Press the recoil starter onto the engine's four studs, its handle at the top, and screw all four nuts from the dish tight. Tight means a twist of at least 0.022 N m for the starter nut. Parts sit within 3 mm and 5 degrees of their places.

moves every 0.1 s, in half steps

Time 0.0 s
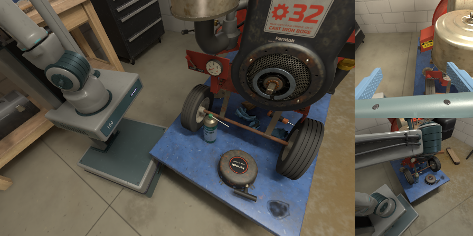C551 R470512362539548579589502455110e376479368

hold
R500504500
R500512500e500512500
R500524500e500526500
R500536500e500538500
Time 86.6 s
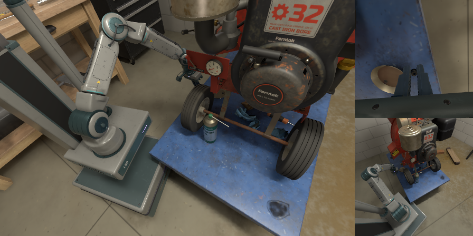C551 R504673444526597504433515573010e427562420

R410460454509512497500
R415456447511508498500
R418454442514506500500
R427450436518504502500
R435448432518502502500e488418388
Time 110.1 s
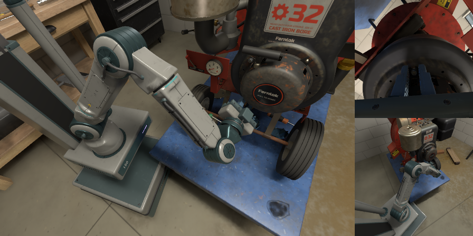C551 R548605351556500583436437544016e462545339

R452512446494500491500
R433514460487496494500
R415518501477488499500e465470513
R403518536467482502500e452458532
R402524549463480504500
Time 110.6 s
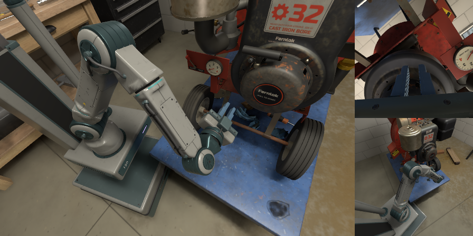C551 R529609347551512585431447549016e454539339

R400524551464478503500
R401528554463478501500
R404530556461478500500
R408532558461478498500
R411534561462476496500
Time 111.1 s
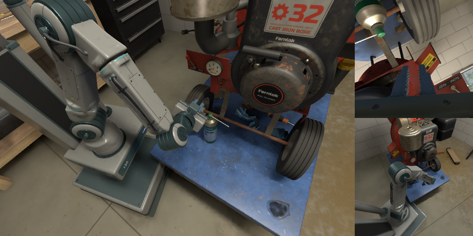C551 R503617361535541584422464551016e435527346

R414536563461476493500
R420540564461478493500
R426542566461478490500
R431544570460476488500
R437546571460474488500
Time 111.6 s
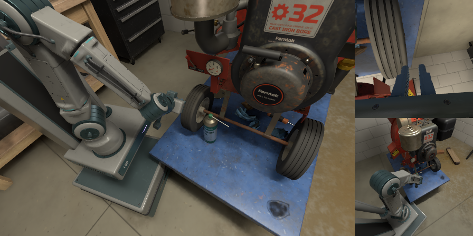C551 R482628379524567570410488541016e414520348

R445550574461474486500
R456552576461474486500
R465554577461474483500
R472558580462474481500
R481558581463474480500
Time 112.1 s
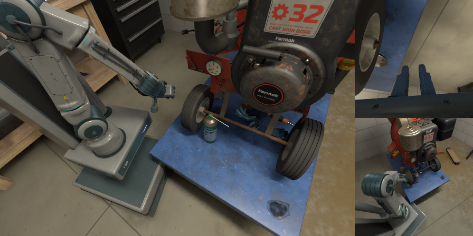C551 R471642400520585548403513518016e411520354

R496558582463474480500e538518579
R506558581463474483500e538528598
R514558579467474485500
R525556577468474486500
R536554575468474486500
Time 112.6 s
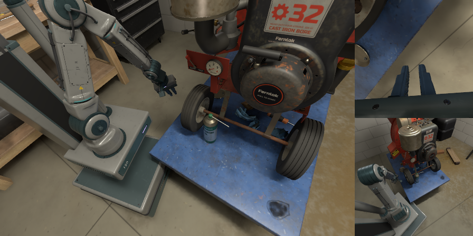C551 R472657420525593526405528490016e418529382

R546552575468474486500
R555552569471476490500
R562550566472476491500
R571546560475478495500
R580540554478478500500
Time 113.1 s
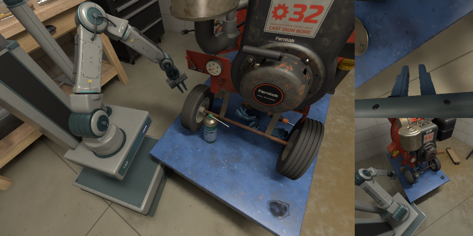C551 R488672440530595505415529457016e414552416

R587536547481480504500e546586553
R591532537486482507500e562582537
R592526531491484510500
R599518521494484516500
R600512512498486521500
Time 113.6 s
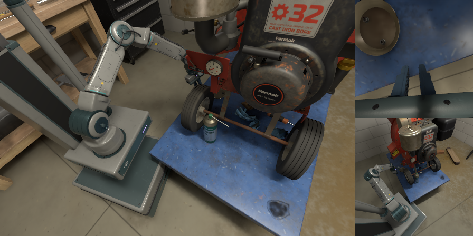C551 R512680450522598496421515440016e433573424

R603504502502490526500
R598494494507492529500e623572450
R580490489509494526500
R541494494507496514500
R511496498
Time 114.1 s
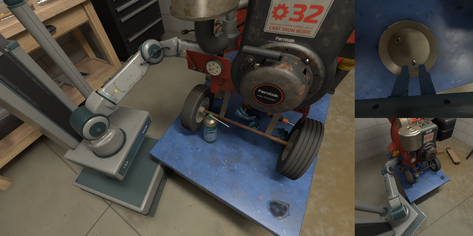C551 R534680448501600500424501435016e459589413

hold
hold
R499526502500490500500
R499550504500482500500
R501552503500486500500
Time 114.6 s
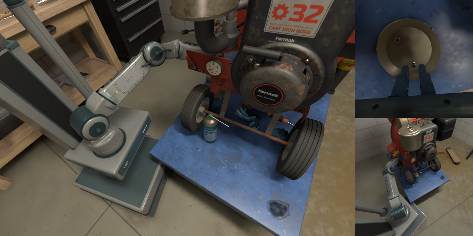C551 R533683449500600501427501431016e460592413

R500534500
R500522500
R500514500
hold
R500500500
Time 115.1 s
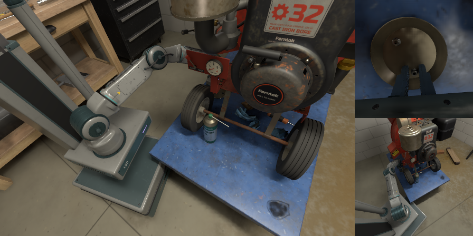C551 R533691449500600501430501428016e461595413

hold
hold
R503498499501474498500
R503496499499450497500
R503498499499462497500
R500502500501486498493e497500505
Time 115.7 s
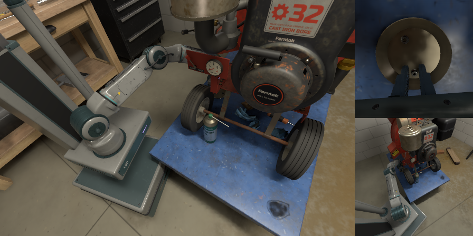C551 R534691449502600502449502414015e462594412

hold
R499502502500500500496
hold
R500500500
R500490500
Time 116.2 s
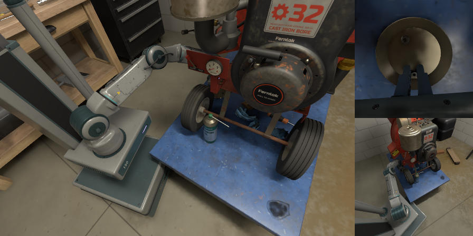C551 R534691449502600502450502414010e461594413

R498476499
R498456499
R497444498499498497500
R489456495496486485500
R476478493493474474500
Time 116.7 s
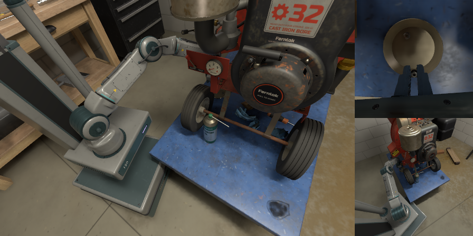C551 R533681449506600501453504412010e457585413

R465488491492466466500
R462486491491464463500
R457486493493464464500
R451490494494464467500
R445490496498460467500
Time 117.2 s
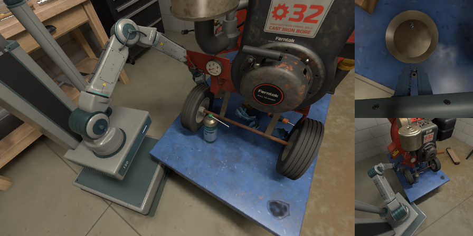C551 R520678447540592504491508401010e438567418

R439490497500458468500
R431490495503458473500
R428490492507458478500
R427490490511456483500e507448450
R432492490512458489500e520458449
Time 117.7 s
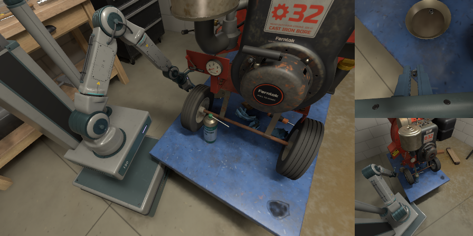C551 R502675445553580528532512406010e430553411

R457494495511474495500
R486496500
hold
R501500498500500500500
hold
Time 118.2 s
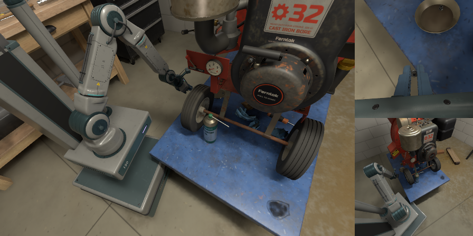C551 R498674444551578535540514409010e432549406

hold
R475496490506484499500
R449492483513468499500
R437486479521462502500
R438486477521462505500
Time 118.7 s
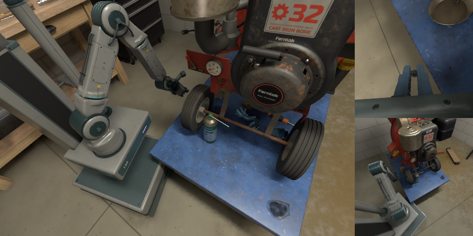C551 R488672441542574553558523422010e438546398

R441480473523464506500
R442478471523466508500
R444474465525468512500
R446468459526470515500
R450460452528474516500
